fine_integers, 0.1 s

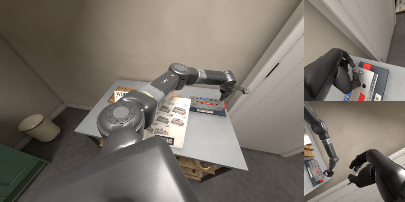R 482 -31 506, 38 55 -74, -9 82 56, 14, tips 15 32 124, 24 61 126, 6 61 125, -10 40 66, -21 39 60. L 691 358 110, -1 0 -100, -98 -19 1, 8, tips 17 -30 107, 18 -62 108, 7 -45 63, -10 -43 56, -22 -42 51. Base. Head 67 44. Camera 46 75 626, 25 66 -71, 92 -39 -4
48174,-3114,50614,445,26094,8273,1380,1533,3240,12438,2418,6090,12578,622,6150,12501,-991,4047,6590,-2098,3877,5978,69088,35811,10975,24170,-19999,-95,805,1723,-3016,10702,1783,-6171,10812,650,-4473,6309,-994,-4310,5572,-2193,-4192,5110,0,0,0,11718,7744

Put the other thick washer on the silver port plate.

48051,-3010,50685,429,26084,8261,1381,1532,3247,12438,2416,6088,12579,620,6154,12498,-1000,4067,6608,-2069,3877,5976,69369,35673,9831,24180,-20084,-30,0,1680,-3398,10416,1894,-5558,10513,652,-4480,6310,-1004,-4335,5548,-2156,-4196,5124,-13,8,3,11713,7738
